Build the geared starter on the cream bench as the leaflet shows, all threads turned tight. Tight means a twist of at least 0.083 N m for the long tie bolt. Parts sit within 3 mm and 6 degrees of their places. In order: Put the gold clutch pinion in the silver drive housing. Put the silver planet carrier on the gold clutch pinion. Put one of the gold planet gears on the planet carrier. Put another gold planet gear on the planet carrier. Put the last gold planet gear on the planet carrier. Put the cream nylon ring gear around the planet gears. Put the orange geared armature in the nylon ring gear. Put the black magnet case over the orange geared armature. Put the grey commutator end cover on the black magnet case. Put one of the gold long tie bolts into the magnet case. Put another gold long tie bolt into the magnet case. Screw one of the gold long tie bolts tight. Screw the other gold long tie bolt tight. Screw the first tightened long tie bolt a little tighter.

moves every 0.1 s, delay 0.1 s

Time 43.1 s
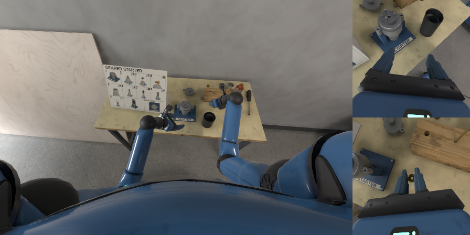C559 R553671379474582551589499546019e555649275 L502667341560567543558500418080e444653244

R449478494500484500500
R449480493500484500500
R449483493500484501500
R450488493500484501500
R455494493500484500500
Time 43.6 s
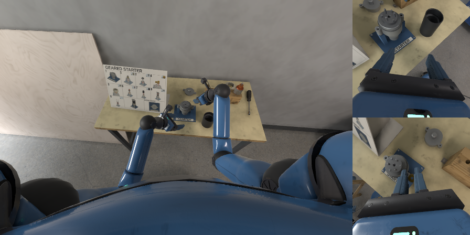C559 R524661376459582541570499571019e549647280 L502667341560567543558500418080e444653244

R474503496500490500500
R492509499
R500507499
hold
hold
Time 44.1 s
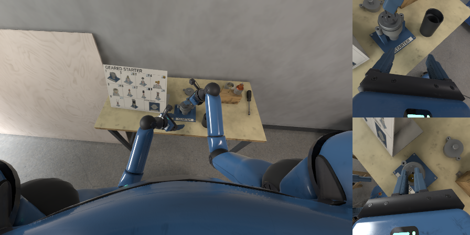C559 R515663374455582536561500579019e548647280 L502667341560567543558500418080e444653244

hold
R500500500
R501502501
R501504501
R501505500
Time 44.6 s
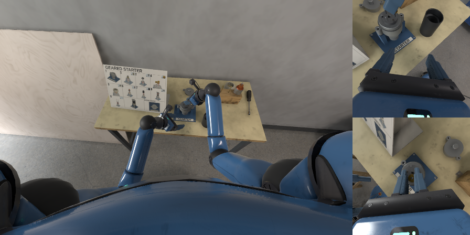C559 R515663374455582536561500579019e548647280 L502667341560567543558500418080e444653244

R501505499
R500504500
R500504500
R500504500
R500505500
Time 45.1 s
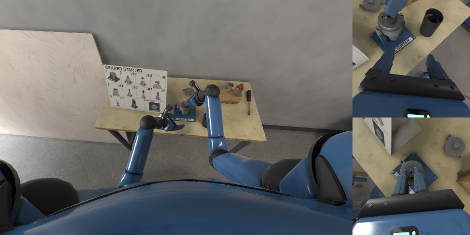C559 R515666374455582536561500579019e548647279 L502667341560567543558500418080e444653244

R500505500
R500504499
hold
hold
R500501500
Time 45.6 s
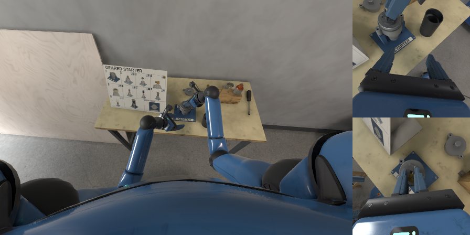C559 R515668375455582536562500579019e548648279 L502667341560567543558500418080e444653244

R500500500500500500510
R500499500500500500507
hold
hold
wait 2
R500488500
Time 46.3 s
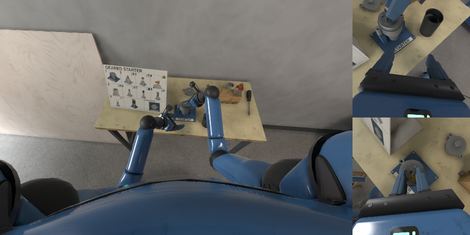C559 R515667374455582536562500579026e548648279 L502667341560567543558500418080e444653244

R503479500500501500500
R519485501500507500500
R538497501500513500505
R550504500499516500500
R554506500499517500510
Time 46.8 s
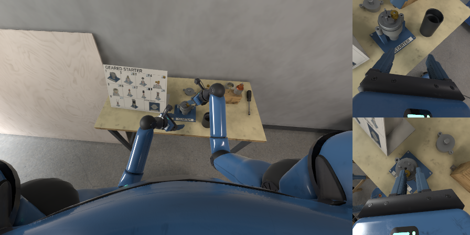C559 R527662375460582541572500570026e551648277 L502667341561567543558500418080e445653244

R555506500500517500500
R554507500500517500514
R552507500500517499500
R552507500500517499504
R552507499500517500500
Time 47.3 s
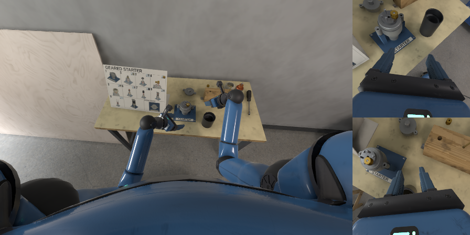C559 R560666375477582553592500540044e557650272 L502667341560567543558500418080e444653244

R548507499500516500500
R529504499500509499500
R509501500500503499500
hold
hold
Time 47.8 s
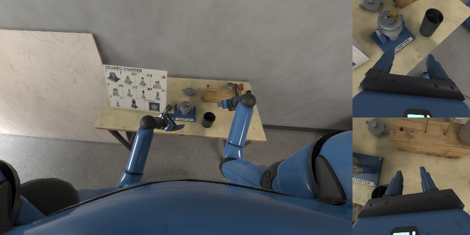C559 R573668374485582555597500526044e558650271 L502667341560567543558500418080e444653244

hold
hold
B502499503
B507496512
B515492524
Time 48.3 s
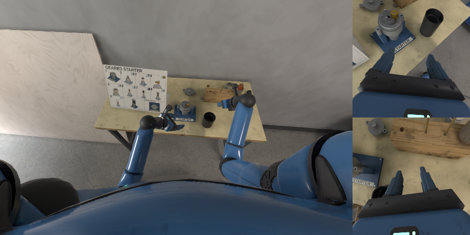C559 R573668375485582556597500526044e558650273 L502667341560567543558500418080e444653244

B522489536
B528486545
B532484552
B534483555
B534483555
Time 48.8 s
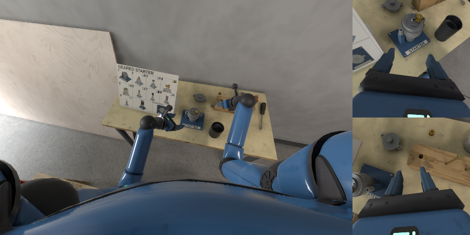C559 R573668374485582555597500526044e558650274 L502667341560567543558500418080e444653244

B532485552
B528487547
B522489538
B516491527
B509495515
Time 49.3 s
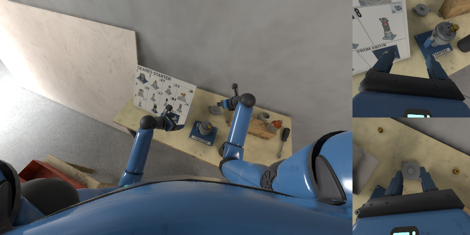C559 R573669374485582555597500526044e558650271 L502667341560567542558500418080e445653243

hold
hold
hold
hold
hold
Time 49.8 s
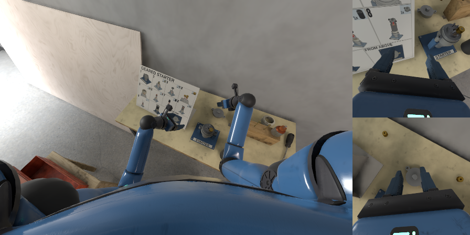C559 R573668375485582556597500526044e559650272 L502667342560567543558500418080e444653244

hold
hold
R500499499
hold
hold
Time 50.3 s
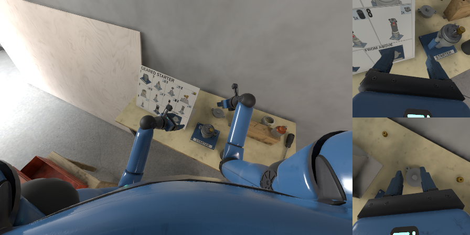C559 R573668374485582555597500526044e558650271 L502667341560567543558500418080e444653244

R522509501499504500500
R544519502498507499500
R552522502497508499500
R552522502497508500500
R551521501497508500500
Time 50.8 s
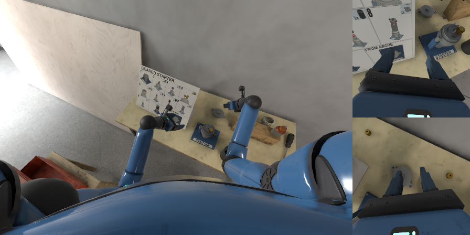C559 R591676375491584554599500516044e564648274 L502667341560567543558500418080e444653243

R550521501497508499500
R550521501498508499500
R547519501498507499500
R529511501
R509503500
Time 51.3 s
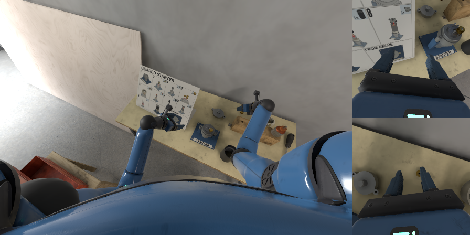C559 R618688376498586550600500503044e574644281 L502667341560567543558500418080e444653243

hold
hold
hold
hold
hold
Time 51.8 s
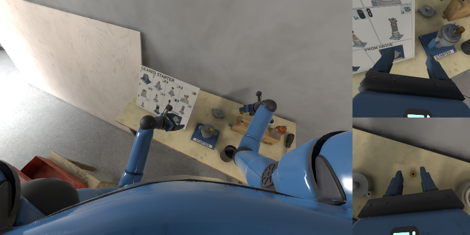C559 R619687376499586550600500502044e574644281 L502667341560567543558500418080e444653244

R500501501
hold
hold
hold
R501508503500505500500
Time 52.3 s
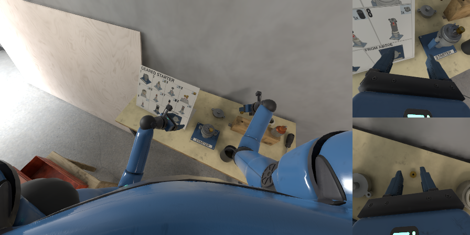C559 R618688376499586550600500502044e574644281 L502667341560567543558500418080e444653244

R502517507500509500500
R501517506500507500500
R501512503
R501507500
R500501499500500500500
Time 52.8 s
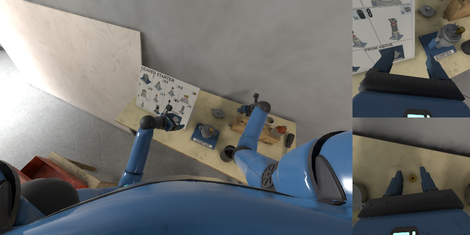C559 R619695378504586550600500493044e573643282 L502667341560567543558500418080e444653243

hold
R500500500500500500460
R500500500500500500460
R500500500500500500460
hold
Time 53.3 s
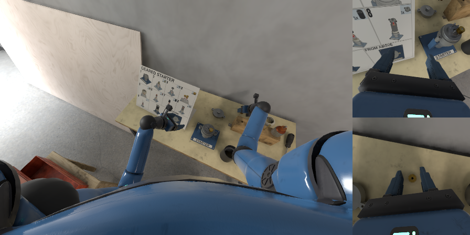C559 R619695378504586550600500493028e573643282 L502667341560567543558500418080e444653244

R500500500500500500472
hold
hold
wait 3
R500488499
R497476498
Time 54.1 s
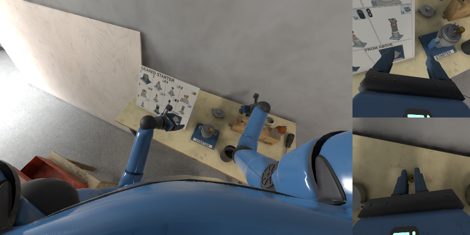C559 R619693378504586550600500493019e573643281 L502667341560567543558500418080e444653243

R484471491500497500500
R470470483500495500500
R464470479500494500500
R462470479500493501500
R463471479499493501500
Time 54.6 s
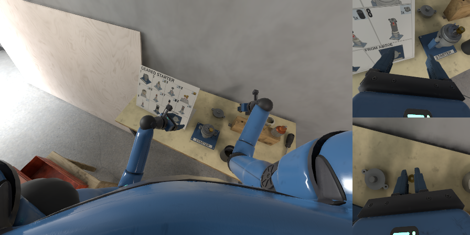C559 R604677370499586551600500502019e566648273 L502667341560567543558500418080e444653244

R463472479499492500500
R462474479500492500500
R461477479500492501500
R459481478500491501500
R458485477500490500500
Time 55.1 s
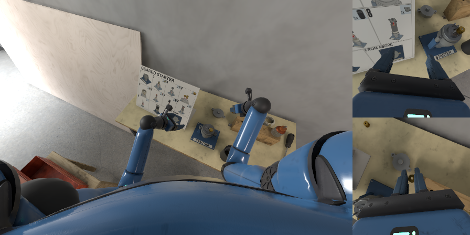C559 R581662356491586550598499518019e559651265 L502667341560567543558500418080e444653244

R457490475500488500500
R455494475500487501500
R454498474499487501500
R454500474499486501500
R454500474500485501500
